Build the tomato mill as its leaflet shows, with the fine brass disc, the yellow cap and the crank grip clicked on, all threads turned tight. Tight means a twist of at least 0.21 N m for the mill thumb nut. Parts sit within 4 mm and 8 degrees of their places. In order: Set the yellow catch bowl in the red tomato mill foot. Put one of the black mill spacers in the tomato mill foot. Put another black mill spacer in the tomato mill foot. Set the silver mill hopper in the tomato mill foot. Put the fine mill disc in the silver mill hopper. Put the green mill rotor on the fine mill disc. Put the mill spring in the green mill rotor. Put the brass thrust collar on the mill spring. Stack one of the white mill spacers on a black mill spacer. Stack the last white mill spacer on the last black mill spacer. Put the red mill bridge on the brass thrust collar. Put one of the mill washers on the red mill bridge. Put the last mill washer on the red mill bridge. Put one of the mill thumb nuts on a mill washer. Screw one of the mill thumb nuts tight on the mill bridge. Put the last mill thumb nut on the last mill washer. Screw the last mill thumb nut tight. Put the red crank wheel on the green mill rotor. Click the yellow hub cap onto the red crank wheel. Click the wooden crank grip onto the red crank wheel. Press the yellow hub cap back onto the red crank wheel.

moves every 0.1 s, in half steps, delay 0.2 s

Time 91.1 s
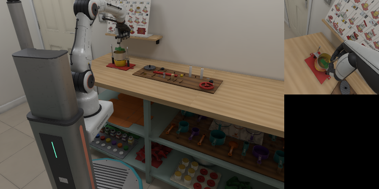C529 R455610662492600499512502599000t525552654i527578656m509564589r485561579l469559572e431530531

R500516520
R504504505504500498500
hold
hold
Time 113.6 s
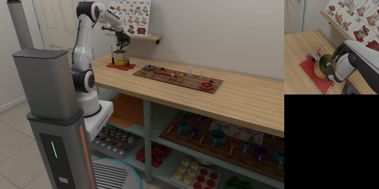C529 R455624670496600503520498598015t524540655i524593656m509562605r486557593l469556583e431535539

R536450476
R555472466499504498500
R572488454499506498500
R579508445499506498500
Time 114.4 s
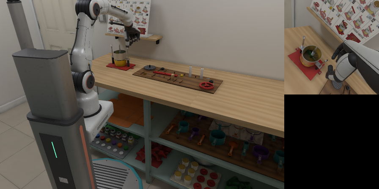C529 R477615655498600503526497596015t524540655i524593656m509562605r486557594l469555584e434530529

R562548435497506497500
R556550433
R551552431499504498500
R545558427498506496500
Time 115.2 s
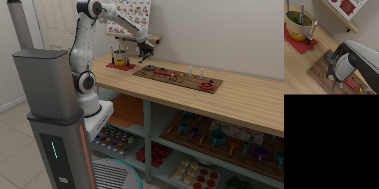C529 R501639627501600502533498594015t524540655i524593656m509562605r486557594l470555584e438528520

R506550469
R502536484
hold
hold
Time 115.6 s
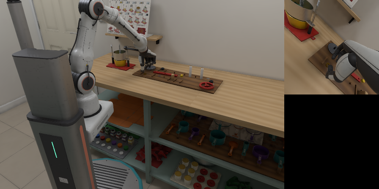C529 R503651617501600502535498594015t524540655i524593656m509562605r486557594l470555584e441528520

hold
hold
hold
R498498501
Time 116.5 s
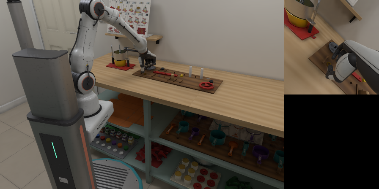C529 R503652617502600501535498594015t524540655i524593656m509562605r486557594l470555584e441529520

R499530498
R499524498
R498514496
hold
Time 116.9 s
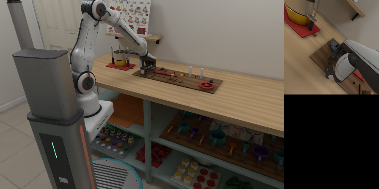C529 R503657617502600501535498594015t524540655i524593656m509562605r486557594l470555584e443530522

hold
R499500498
hold
hold
Ri500500501
Rt500501500
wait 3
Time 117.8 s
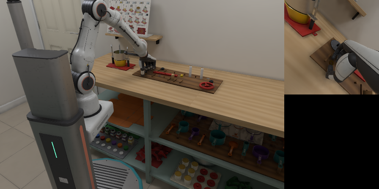C529 R503658617502600502535498594015t524541655i525592656m509562605r486557594l470555584e444530523

hold
R499498498t500504500i500495500
R499496498
Rt500504500
Rt500503500i501495500
Ri501495500
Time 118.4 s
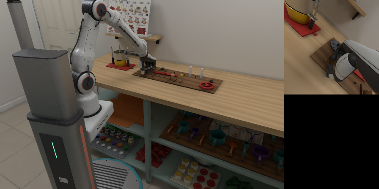C529 R503658617502600501535498594009t525544655i525589657m509561605r486557594l470555584e444530523

Rt500502500i501495500
Rt500503500i500495500
Rt500501499i500498499m500500499
Rt500503498i500496498m500500496r500500497l500501497
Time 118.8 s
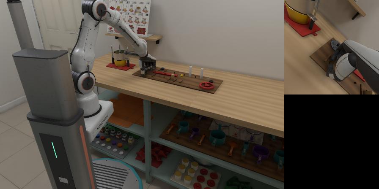C529 R503658617502600501535498594006t525546655i526585657m509562605r486557594l470555584e444530523

Rt501505496i501494496m500499495r500500496l501500496
Ri501495497m500500495r500500496l501501496
Rt500508497i501493497m500500495r500500496l501501496
Rt500508498m500500495r500500496
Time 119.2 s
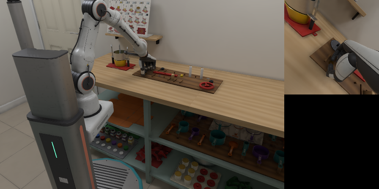C529 R503658617502600501535498594006t525546655i525584657m509561601r486557590l470556581e444530523

Rm500500496r500501496l500501497
R500492500m500500496r500501496l500501497
R498474501t501507497m500500496r500501496l500501497
R496452502m500500496r500501496l500501497
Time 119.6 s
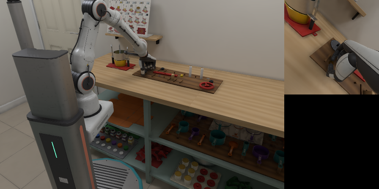C529 R503658617502600501535498594005t524546655i525584657m509561595r486558586l470557577e444530523

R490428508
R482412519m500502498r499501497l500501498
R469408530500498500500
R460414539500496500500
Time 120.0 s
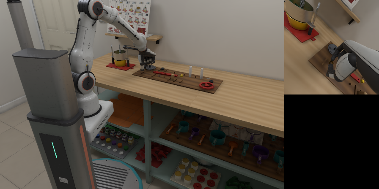C529 R502646619502600502535498594005t524546655i525584657m509561591r486559582l469558574e440528519

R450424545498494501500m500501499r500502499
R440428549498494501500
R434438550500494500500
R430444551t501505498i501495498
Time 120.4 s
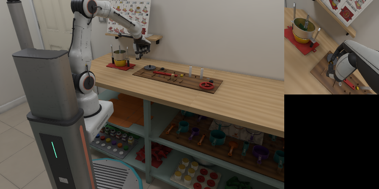C529 R493628628502600501532498595006t524546655i525584657m509564590r486560580l469559573e434526515

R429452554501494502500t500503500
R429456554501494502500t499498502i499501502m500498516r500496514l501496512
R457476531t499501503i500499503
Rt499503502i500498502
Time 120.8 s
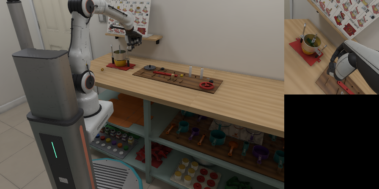C529 R478617640502600502528498596000t525554652i527577654m509564589r486561580l469559573e430525516

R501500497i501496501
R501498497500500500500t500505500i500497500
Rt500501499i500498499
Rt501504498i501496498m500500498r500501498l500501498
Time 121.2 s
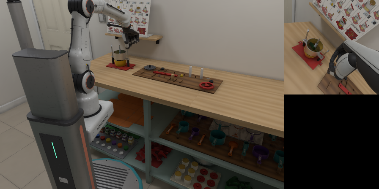C529 R475615642502600502528498596000t524556655i527575657m509562605r486557594l470555585e429526517

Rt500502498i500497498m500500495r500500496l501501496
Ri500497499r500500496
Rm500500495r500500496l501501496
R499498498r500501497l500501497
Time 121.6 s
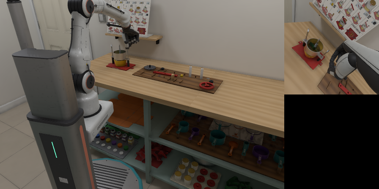C529 R474615642502600501528498596000t524557654i527574657m509562602r486557591l470556582e429526517

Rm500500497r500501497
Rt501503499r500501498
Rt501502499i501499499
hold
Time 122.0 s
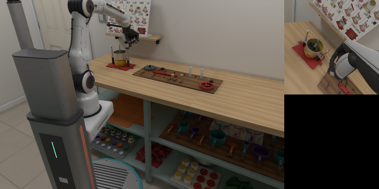C529 R474615642502600501528498596000t524556654i527574657m509562597r486558587l470557578e429526517

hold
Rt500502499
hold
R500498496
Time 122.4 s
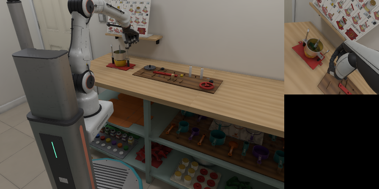C529 R474615643502600501528498596000t525557654i527574657m509562597r486558586l470557578e429526517

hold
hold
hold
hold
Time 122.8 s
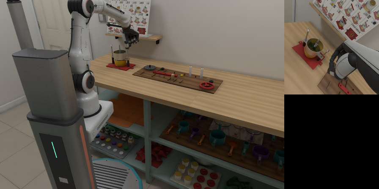C529 R474615642502600501528498596000t524557654i527574657m509562597r486558586l470557578e429525517

R486496482t500498503i499503503m500500501
R467494464t498480515i495524516m500500504r500500503l500500502
R444490443500502500500t496454522i494548521m499500507r499501505l500499505
R429488434t498447518i496552516m499500507l500499506
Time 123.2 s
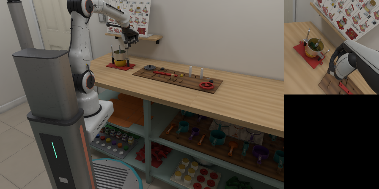C529 R472615640502600501528498596000t524555656i527576659m509562597r486558586l470557578e429525516

R418488430500504500500t501458507i499539505r500500503l501499504
R417488431498506501500t500480500m500500502r500499502
R414488434496506502500
R410490436496506502500r500499502
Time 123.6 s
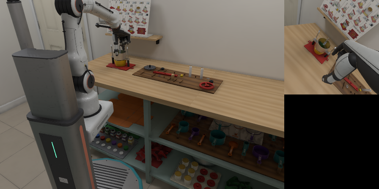C529 R457613626503600502530497595077t523500677i522634678m508562605r486558592l470556584e421522500

R406492437496508502500
R408492441496510502500
R405496445496510502500
R404500447496510502500
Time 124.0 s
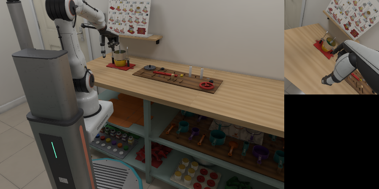C529 R438611613503600502536497593082t521496676i522637678m509562605r486557594l470556584e418523482

R401504451497510503500
R400506453497512503500
R402512457496512502500
R398520458496512502500
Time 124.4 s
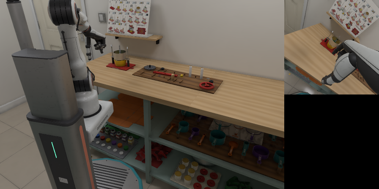C529 R417611602503600502543497590082t521496676i522637678m509562605r486557594l470556584e423526471

R399528462495514504500
R401534466495514504500
R401542470496514502500
R405550475496512502500
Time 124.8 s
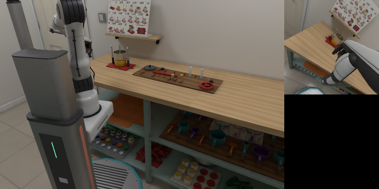C529 R396616594502600502553497585082t521496676i522637678m509562605r486557594l470556584e430525475

R411562479497512503500
R418570485497512503500
R424578489497510503500
R430584493497508503500
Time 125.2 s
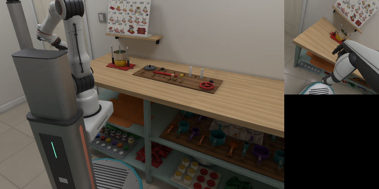C529 R376627589502600501561498579082t521496676i522637678m509562605r486557594l470556584e425522489

R438592496499506503500
R445594499499504503500
R454600500
R462598503499502503500
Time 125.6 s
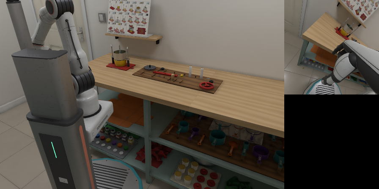C529 R361645587502600500565499576082t521496676i522637678m509562605r486557594l470556584e410523503

R467604505
R470606506
R476608506502500504500
R482606508
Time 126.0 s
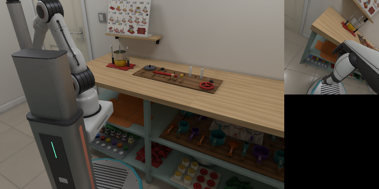C529 R353667588502600499566499575082t521496676i522637678m509562605r486557594l470556584e393529515

R486608508
R488608507
R492610506
R493608505
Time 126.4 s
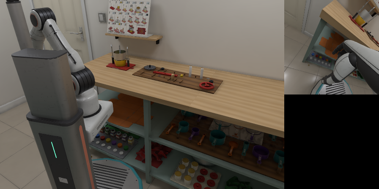C529 R349690590501600499566500575082t521496676i522637678m509562605r486557594l470556584e377539526

R498604505
R500598504503500501500
R502578504
R501556502
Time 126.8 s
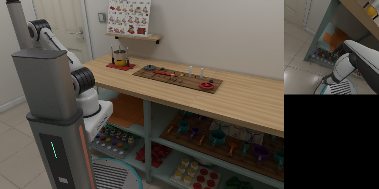C529 R347713591501600499566500575082t521496676i522637678m509562605r486557594l470556584e365555536

R501528502
R502508499
hold
R502498499500500500500
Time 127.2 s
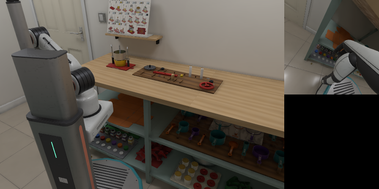C529 R347724592501600500566500575082t521496676i522637678m509562605r486557594l470556584e359565540

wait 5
R501500502
hold
hold
hold
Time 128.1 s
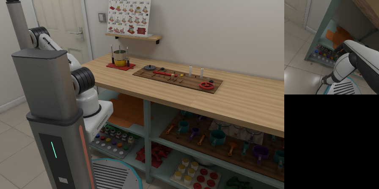C529 R347724592501600500566500575082t521496676i522637678m509562605r486557594l470556584e359565540

hold
R502504499e500506500
R502510499e500514500
R502518499e500520500
R502524499e500526500
R502532499e500534500
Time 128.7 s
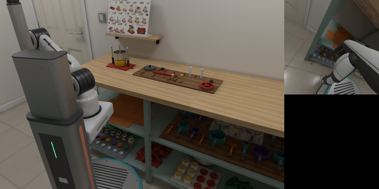C529 R347726592501600500566500575082t521496676i522637678m509562605r486557594l470556584e359566540

R500536500e500540500
R500540500e498544501
R501546497e496548502
R501550497e494550502
